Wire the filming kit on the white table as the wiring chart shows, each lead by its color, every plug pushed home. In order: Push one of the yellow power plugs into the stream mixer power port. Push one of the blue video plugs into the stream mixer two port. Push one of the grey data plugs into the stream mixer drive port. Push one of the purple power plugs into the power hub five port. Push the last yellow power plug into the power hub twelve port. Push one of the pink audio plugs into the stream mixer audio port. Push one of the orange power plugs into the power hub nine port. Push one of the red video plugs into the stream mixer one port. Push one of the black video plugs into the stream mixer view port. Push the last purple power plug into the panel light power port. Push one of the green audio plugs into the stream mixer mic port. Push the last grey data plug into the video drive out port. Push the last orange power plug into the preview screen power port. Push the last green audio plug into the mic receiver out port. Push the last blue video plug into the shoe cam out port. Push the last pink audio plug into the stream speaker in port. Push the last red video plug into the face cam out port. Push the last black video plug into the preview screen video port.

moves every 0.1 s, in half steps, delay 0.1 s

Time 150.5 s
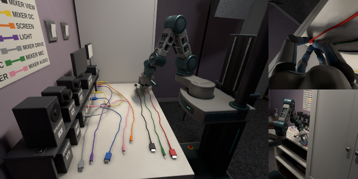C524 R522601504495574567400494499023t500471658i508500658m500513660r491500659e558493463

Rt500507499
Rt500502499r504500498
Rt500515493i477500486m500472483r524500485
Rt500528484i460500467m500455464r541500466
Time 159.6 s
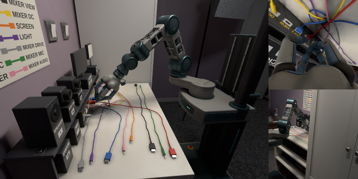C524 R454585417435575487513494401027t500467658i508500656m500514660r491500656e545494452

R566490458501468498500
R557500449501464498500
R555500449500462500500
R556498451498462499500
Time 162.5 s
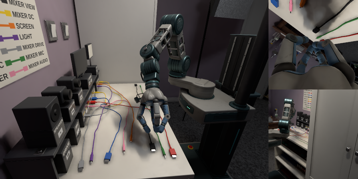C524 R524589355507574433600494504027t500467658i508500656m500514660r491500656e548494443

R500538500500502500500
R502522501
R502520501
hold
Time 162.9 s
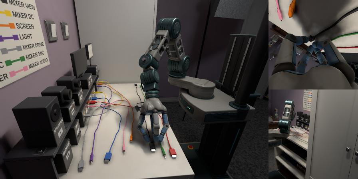C524 R524599355507574433600494503027t500467658i508500656m500514660r491500656e544498438

R499504502
hold
hold
hold
Rt500505500i498500502m500492498r502500502
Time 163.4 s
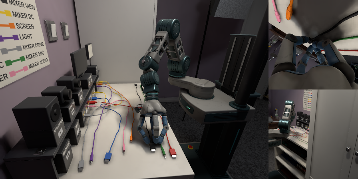C524 R524601356507574433600494503027t500467658i508500656m500514660r491500656e543499438

hold
Rt500506500i497500501r503500501
Rt500506500
Rt500506500
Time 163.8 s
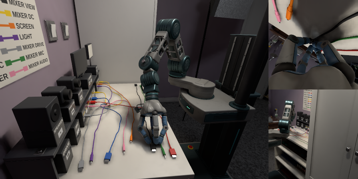C524 R524601356506574433600494503022t500473658i508500659m500513661r491500659e543499438

Rt500506500
Rt500506500
Rt500507497i487500493m500482491r513500493
Rt500519488i468500476m500462473r533500476
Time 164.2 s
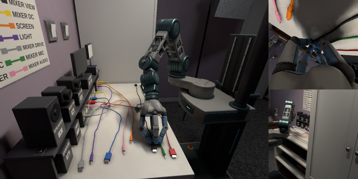C524 R524601356506574433600494503014t500480658i508500659m500513661r491500659e543499438

Rt500530479i452500456m500447452r548500455
Rt500527482i456500461m500451458r544500461
R500500500t500522488i462500471m500457468r537500471
R501496498t500510495i469500476m500463473r532500476
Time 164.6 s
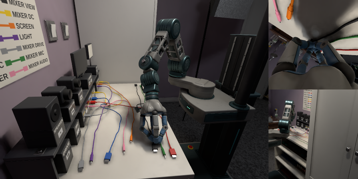C524 R524601356507574433600494503003t500489652i506500658m500511660r494500658e543499438

R501482498t500514492i464500470m500458467r536500470
R500466500t500496504i499500499m500494497r501500499
R500458500
R500470500t500498504m500494497
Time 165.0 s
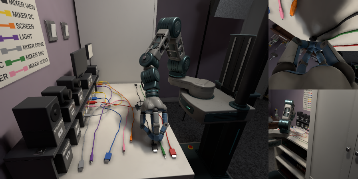C524 R524596355506574433600494503007t500486655i508500659m500512661r492500659e545497439

Rt500502502
Rt500504501
Rt500506500
Rt500507499
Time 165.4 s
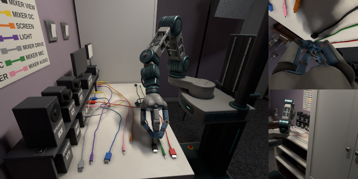C524 R524593355506574433600494503008t500486659i508500659m500513661r491500659e546495441

Rt500486498i498500497m500497497r503500497
Rt500487498
Rt500485498i497500496r503500496
Rt500490500m500496497r503500497
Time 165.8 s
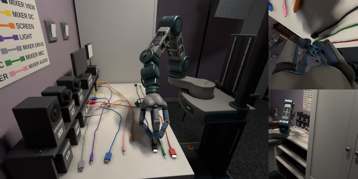C524 R524593355507574433600494503019t500476657i509500657m500514660r491500657e546495441

hold
hold
hold
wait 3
R500472500
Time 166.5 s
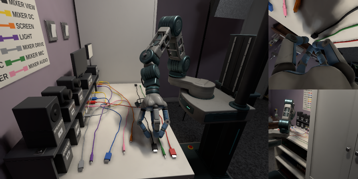C524 R524593355506574433600494503027t500468657i508500656m500514659r492500656e546495441

R500450500
R499460502
hold
hold
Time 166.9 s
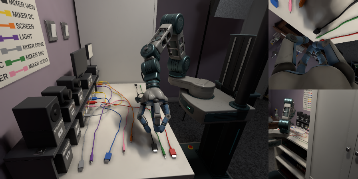C524 R524586356506574433600494503027t500468657i508500656m500514659r492500656e549493444

R501500498
hold
hold
hold
R508538497500502500500
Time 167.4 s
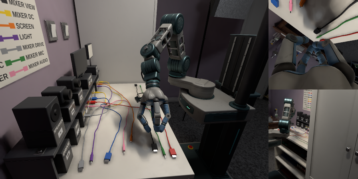C524 R524586355506574433600494503027t500468657i508500656m500514659r492500656e549493444

R515572496500504500500
R512564497
R506536501
R502522501
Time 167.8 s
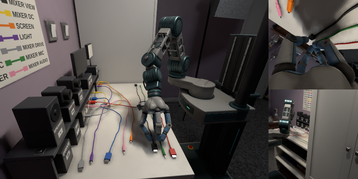C524 R526597355505574433600494501027t500468657i508500656m500514659r492500656e546496439

R500522500
Re504510500
hold
hold
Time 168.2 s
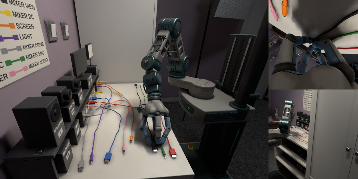C524 R526601355505574433600494501027t500468657i508500656m500514659r492500656e545498437

hold
R500502500
Rt500505500i498500501m500492498r502500501
R500500500
